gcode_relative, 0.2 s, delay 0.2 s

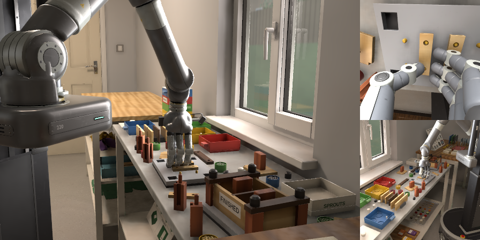R 154 501 811, -9 8 -99, 66 -74 -12, 13, tips 0 -3 170, 30 33 178, 0 33 177, -30 32 178. Base. Camera 752 -580 1176, -47 87 -18, 88 47 0

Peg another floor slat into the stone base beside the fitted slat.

G91 G1 X-1.0 Y1.1 Z1.6 A0.0 B0.0 C0.0 S13.5
